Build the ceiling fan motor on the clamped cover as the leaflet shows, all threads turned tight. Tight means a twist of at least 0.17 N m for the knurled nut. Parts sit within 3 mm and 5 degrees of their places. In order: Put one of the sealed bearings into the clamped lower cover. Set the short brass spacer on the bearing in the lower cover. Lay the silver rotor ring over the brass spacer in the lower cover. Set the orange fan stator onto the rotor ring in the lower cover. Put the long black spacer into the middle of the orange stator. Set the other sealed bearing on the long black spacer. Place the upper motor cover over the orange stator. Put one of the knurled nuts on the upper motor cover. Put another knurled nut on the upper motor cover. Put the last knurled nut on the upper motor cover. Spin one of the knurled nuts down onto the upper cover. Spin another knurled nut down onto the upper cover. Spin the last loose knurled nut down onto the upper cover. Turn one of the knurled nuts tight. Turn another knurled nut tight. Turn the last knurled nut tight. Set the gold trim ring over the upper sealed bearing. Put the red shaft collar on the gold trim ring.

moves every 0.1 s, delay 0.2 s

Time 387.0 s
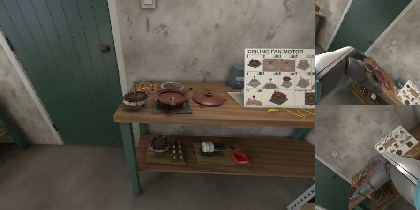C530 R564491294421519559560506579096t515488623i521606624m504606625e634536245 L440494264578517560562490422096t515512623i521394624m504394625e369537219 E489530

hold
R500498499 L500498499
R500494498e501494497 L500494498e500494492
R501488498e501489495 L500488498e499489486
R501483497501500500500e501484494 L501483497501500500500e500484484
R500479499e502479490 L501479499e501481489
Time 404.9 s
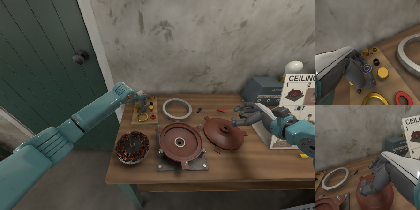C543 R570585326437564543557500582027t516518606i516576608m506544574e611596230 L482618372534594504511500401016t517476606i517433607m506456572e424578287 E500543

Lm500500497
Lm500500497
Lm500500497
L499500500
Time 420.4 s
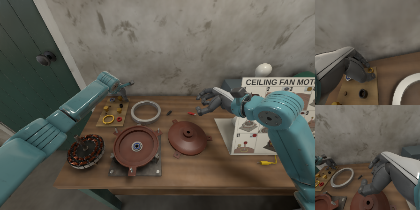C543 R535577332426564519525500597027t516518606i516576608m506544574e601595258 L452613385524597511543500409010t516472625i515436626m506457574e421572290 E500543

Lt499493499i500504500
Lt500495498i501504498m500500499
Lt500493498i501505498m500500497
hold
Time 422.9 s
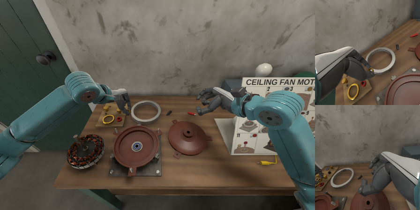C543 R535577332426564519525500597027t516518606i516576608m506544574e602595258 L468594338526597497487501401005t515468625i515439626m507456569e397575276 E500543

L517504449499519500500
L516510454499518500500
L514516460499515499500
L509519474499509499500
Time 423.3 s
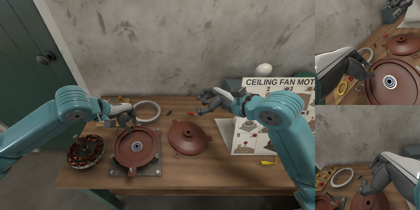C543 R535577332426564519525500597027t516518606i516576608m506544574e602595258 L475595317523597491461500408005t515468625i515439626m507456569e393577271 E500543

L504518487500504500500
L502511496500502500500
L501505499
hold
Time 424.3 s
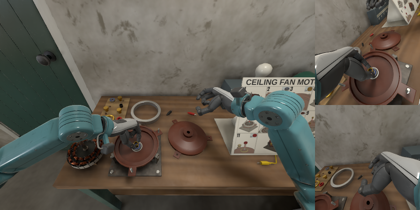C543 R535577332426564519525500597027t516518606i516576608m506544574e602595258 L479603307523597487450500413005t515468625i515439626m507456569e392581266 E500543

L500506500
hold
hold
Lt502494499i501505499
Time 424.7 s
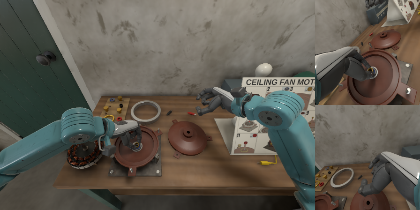C543 R535577332426564519525500597027t516518606i516576608m506544574e602595258 L479605307523597487450500413005t515468625i515439626m507456569e392582265 E500543

hold
hold
Lt500497499i500503499
L500499500t499500500i500501500
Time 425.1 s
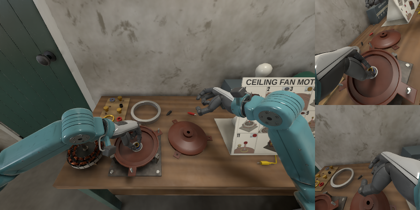C543 R535577332426564519525500597027t516518606i516576608m506544574e602595258 L479605307523597487450500413005t517468625i516439626m507456569e392582265 E500543

Lt499501500i500499500
L500498501t499502500i500499500
L498493502t500503500i500498500
L495486503t500503500i500497500
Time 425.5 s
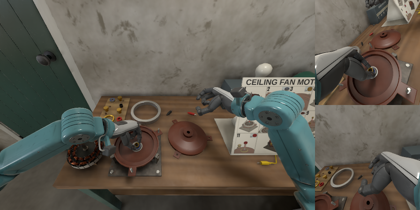C543 R535577332426564519525500597027t516518606i516576608m506544574e602595258 L479605307523597487450500413007t516469625i515438626m507456569e392582265 E500543

L490480505t500505499i500495499m500500502
L486477508t499503499
L488476507m500500502
L494479504m500500502
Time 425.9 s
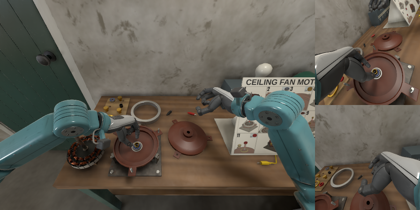C543 R535577332426564519525500597027t516518606i516576608m506544574e602595258 L475597310523597488450500413014t516474625i516434625m507456571e390578266 E500543

L498487501m500500502
Lm500500502
hold
Lm500500501
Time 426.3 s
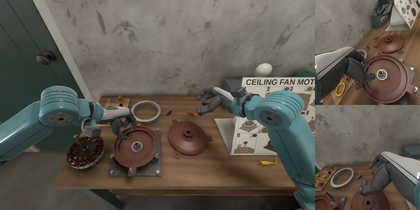C543 R535577332426564519525500597027t516518606i516576608m506544574e602595258 L473592310523597487450500413015t515474624i516432625m507456573e389575268 E500543

Lt500499500
Lt500501501i500498501m500500502
Lt500509501i500489502m499499511
Lt500522502i501479502m498491532
Lt500530500i502470499m497463547
Lt500528497i505474497m497441538
Lt500518497i505483497m500447519
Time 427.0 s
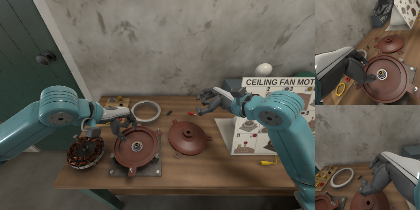C543 R535577332426564519525500597027t516518606i516576608m506544574e602595258 L473592310523597487450500413029t515483626i516421627m506456587e389575268 E500543

Lt500509497
Lt500504499m501489499
hold
hold
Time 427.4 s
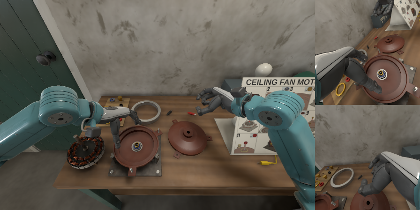C543 R535577332426564519525500597027t516518606i516576608m506544574e602595258 L473592310523597487450500413096t515511623i521395624m504396626e389575268 E500543

Ri500501501
Rt501497506i500505508m500500508
Rt504488514i501516516m499508528
Rt499478517i504524515m498534546
Rt497475510i504520508m498557541
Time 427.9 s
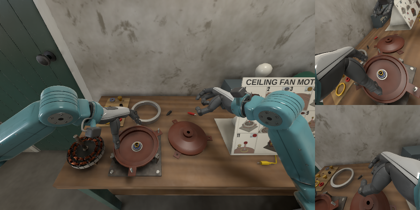C543 R535577332426564519525500597034t517514613i516583617m506544585e602595258 L473592310523597487450500413096t515512623i521395625m504393625e389575268 E500543

Rt498481503i504509502m499547523
Rt499491499i502505499m500528504
Rt500496499m500514499
hold
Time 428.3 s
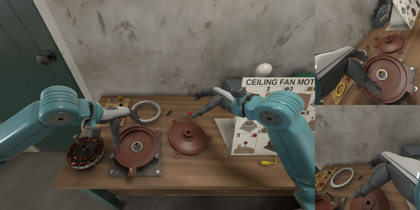C543 R535577332426564519525500597096t516489623i521604625m504597626e602595258 L473592310523597487450500413096t515512623i521395625m504393625e389575268 E500543

hold
hold
hold
R492505508500500499500t500510502i500496501m500495501 L492497504500494497500t500496501i500504501m500504500
R484510516500499498500t500515502i500491501m500489501 L484495507500489494500t500491502i500510501m500510500
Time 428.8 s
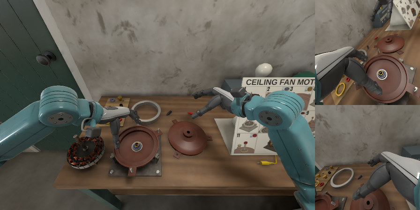C543 R535577332426564519525500597096t515488623i521604625m504606625e602595258 L473592310523597487450500413096t515512623i521395625m504393625e389575268 E500543

R475515526499498497500t500516501i500490500m500487500 L478494508500486492500t500489501i500511500m500512500e479493479
R470518532499498496500t500512500m500489500 L477493508500485491500t500487500m500512500
R467521535499499495500t500510500i501498498m500489500 L477493509501484491500t500489500i500508499m500512500
R465522536499499495500t500513500i501494499m500488500 L477494509501484491500t500489500i500511500m500512500
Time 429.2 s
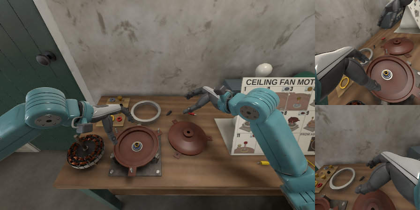C543 R525583341428568517523500597073t515504624i520592627m504593625e593595265 L466589314534594493468505406078t515500625i521408625m504406625e382572260 E500543

R465522536499498495500t500513500i500489500m500488500 L477494509500485491500t500487500i500513500m500512500
R465521537500498495500t500511500i500489500m500488500 L477493509500485491500t500489500i500512500m500512500
R465521537500499495500t500502500i500489500m500495500 L477493509500485491500t500490500i500510500m500511500
R465521536499499496500t500502500i500490500m500494500e470483524 L477493508501485491500t500497500i500505500m500505500
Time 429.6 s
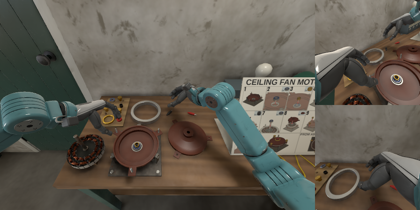C543 R511592356433573513520500598047t515518625i521582626m504578626e579593276 L457586318547588503490508401050t515486625i521421625m504421625e375569251 E500543

R466521535499498496500t500502500i500495500e473478525 L477494508501484491500t500498500i500503500m500503500
R469520535500499496500t500501500m500498500e469477523 L478494509500484491500t500497500
R473517529500499496500t501511498i500493499m500495499 L478494509500485491500t500495499i500504499m500502499
R479513522500499497500t500502499i500497499m500498499 L477493509501485491500t500498500i500501500m500501500
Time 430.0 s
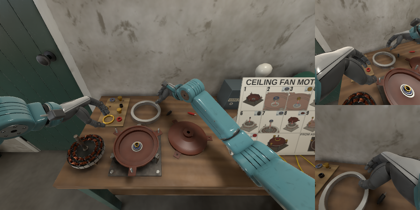C543 R497601371437577511517501599038t515520625i521574626m504573626e566585286 L447583322556581515514509401039t515482625i521427625m504427625e371565242 E500543

R489507512t500499500i500499500m501500500 L478493508501484491500t500495499i500503500m500502500
Rm500502501 L479493508500484491500t500500501i500499500m500500501
L479494508500485491500t500501500i500499500
R500500500 L478494508500485491500t500502500m500499500
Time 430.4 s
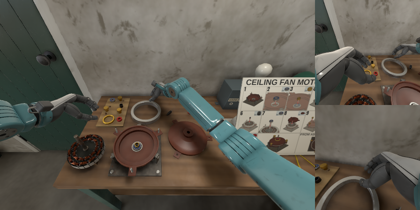C543 R491605377439579510516500599034t515522624i521572625m504572625e558581289 L438580326562573529537506407033t515477624i521430625m504429625e368561236 E500543

L479494507500485492500
L482495507501486493500
L489497504501492495500
L496499502500497498500
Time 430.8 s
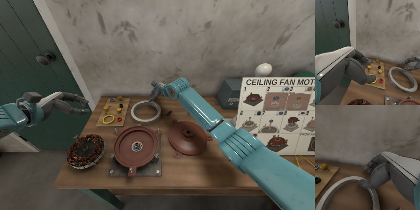C543 R491604377439579510516500599036t515521624i521572625m504573626e558581289 L430577329562565543556501417036t515479624i521428625m504428625e367559233 E500543

hold
hold
hold
R497506501
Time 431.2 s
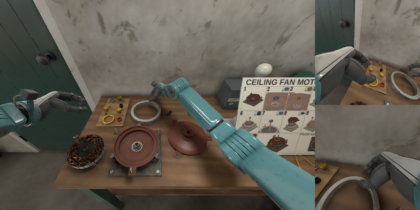C543 R491605377439579510516500599036t515521624i521572625m504573626e558581289 L429577330563564545558500419036t515479624i521428625m504428625e367559233 E500543

R493513501
R491518501
R492518501
R495516501
R497513500
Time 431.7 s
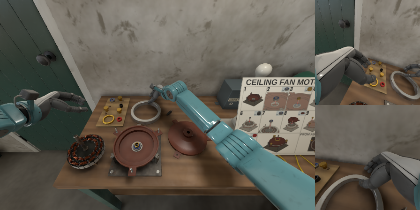C543 R488610377439579510516500599036t515521624i521572625m504573626e555582288 L429577330562564544558500419036t515479624i521428625m504428625e367559233 E500543

R499507500
R500503500
hold
Rm500500499
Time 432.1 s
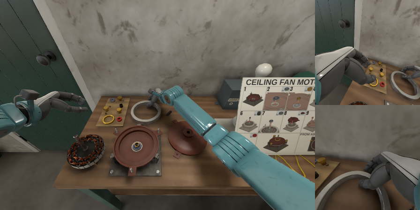C543 R487614377439579510516500599036t515521624i521572625m504572626e554582288 L429577330562564544558500419036t515479624i521428625m504428625e367559233 E500543

hold
Rt500505500i500495500m500495500
Rm500496500
Ri500495500
Rt500504500i500495500m500495500
Rt500504500i500495500
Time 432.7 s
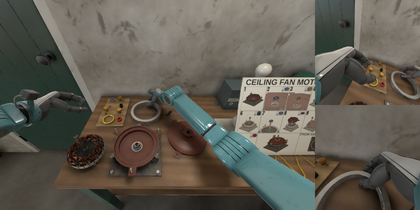C543 R487614377439579510516500599028t516525624i521568625m504569625e554582288 L429577330562564544558500419036t515479624i521428625m504428625e367559233 E500543

Rt500504500i500495500
Rt499504500i500494500m500495500
Rt499504500i500494500
Rt500504500i500494500m500495500
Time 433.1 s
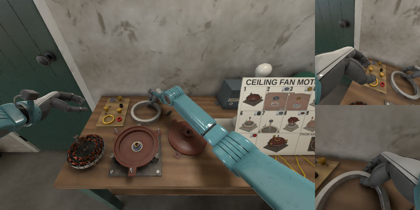C543 R487614377439579510516500599020t516529624i521563626m504566625e554582288 L429577330562564544558500419036t515479624i521428625m504428625e367559233 E500543

Rt500504500i500498500m500495500
Rt500499500i500499499
Rt500499500m500495500
Rm499498500
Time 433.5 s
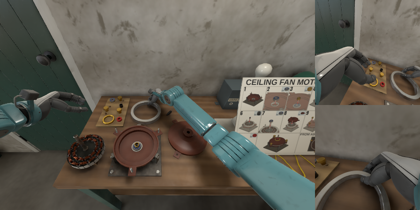C543 R487614377439579510516500599011t515533625i521559626m505560625e554582288 L429577330562564544558500419036t515479624i521428625m504428625e367559233 E500543

Rt501514496i499490497m500497498
Rt503526490i499483493m500493496
Rt504534485i498477490m500490495
Rt504532485
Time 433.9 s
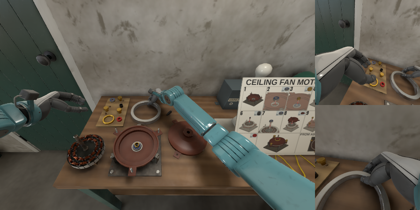C543 R487614377439579510516500599008t515534624i521557625m504558625e554582288 L429577330562564544558500419036t515479624i521428625m504428625e367559233 E500543

hold
hold
hold
R500491498506500499500
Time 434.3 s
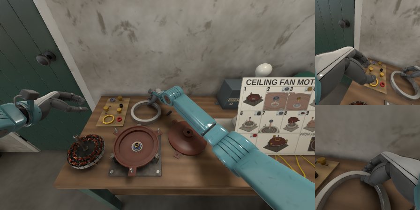C543 R487614377439579510517500599007t516535624i524557625m504557624e554582288 L429577330562564544558500419036t515479624i521428625m504428625e367559233 E500543

R499482496513500497500
R498475495518500497500
R499473494519500497500
R499474494518499498500
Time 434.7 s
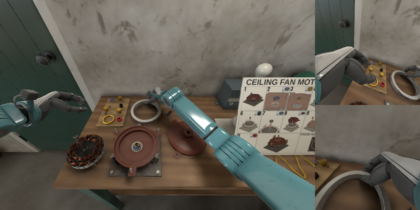C543 R487609376442578522517484597007t516535624i524557626m503557625e556586285 L429577330563564544558500419036t515479624i521428625m504428625e367559233 E500543

R499476494518499497500
R499478494519500497500e506511491
R499479494519500497500
R499480493518499497500i496478489
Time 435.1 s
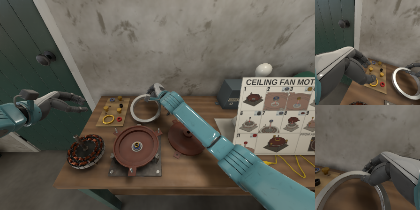C543 R487599375445572543515458590007t516535624i524556625m503557625e559591281 L429577330563564544558500419036t515479624i521428625m504428625e367559233 E500543

R499481494518500497500
R499483494519500497500
R499484494519500497500
R499485493518500497500
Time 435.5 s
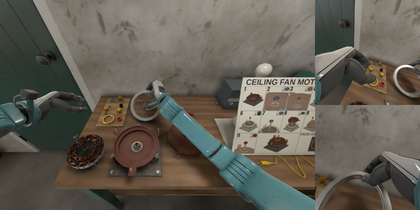C543 R487591373448560560513436575007t514535624i519557625m503557624e559597276 L429576330562564544558500419036t515479624i521428625m504428625e367559233 E500543

R499487494518500497500
R499487494519500497500e485512482
R499487494519500497500e483511483
R499487494517500497500e482509485
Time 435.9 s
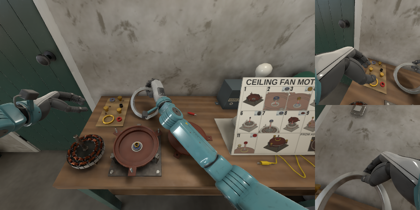C543 R486585371450544574509417556007t514534624i519556625m503557624e555602269 L429576330562564544558500419036t515479624i521428625m504428625e367559232 E500543

R499488496514500497500e486505489
R499484496514500497500e500499500
R499478495516500497500i501481491m501493497e517493514
R500471494518500497500e524489520
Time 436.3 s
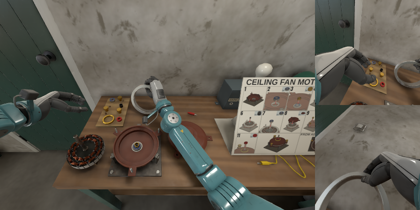C543 R486580369451529582506407536008t512532624i519553624m503556624e551604265 L429577330562564544558500419036t515479624i521428625m504428625e367559232 E500543

R501464493518500498500t508536484i501484493m501495498 L500500499
R504457490515499498500
R509453486e515496506
R517457479503498500500e513505493
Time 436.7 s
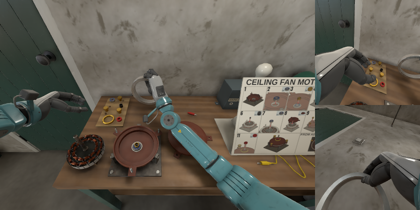C543 R486565366452510587502401513008t512531624i516554624m504555623e559600272 L429577330563564544558500419036t515479624i521428625m504428625e367559232 E500543

R525468469502496500500e518512482
R530482461502495500500t507536483i503482491m500497499e531513477
R532491457502495500500e543509477
R533495456501495500500e547506474
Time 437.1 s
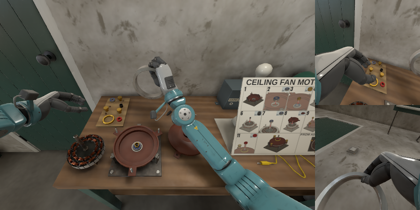C543 R496552355448508585501400510008t513532624i518554625m504555624e568603266 L429577330563564544558500419036t515479624i521428625m504428625e367559232 E500543

R533498457501495500500e545504470
R533499457502495500500t506535484m500494497e539504464
R532503458502495500500e527508454
R528506462502495501500e502517445
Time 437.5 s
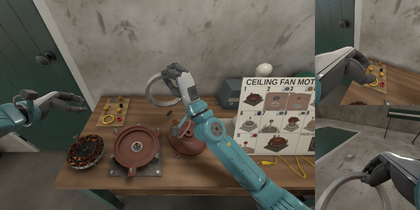C543 R509552337442507581500400509008t514532624i523553624m504556624e587605254 L429577330563564544558500419036t515479624i521428625m504428625e367559232 E500543

R522510471501496501500e468526441
R515512482500498500500e453524451
R508507491e467513473
R503503498e488504492
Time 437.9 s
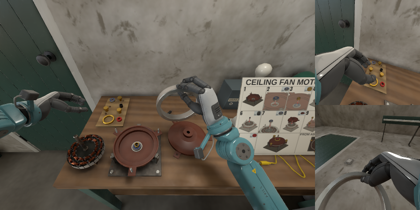C543 R519556324437506578500400507008t515532624i523554624m504556624e579613232 L429577330563564544558500419036t515479624i521428625m504428625e367559232 E500543

hold
hold
hold
hold
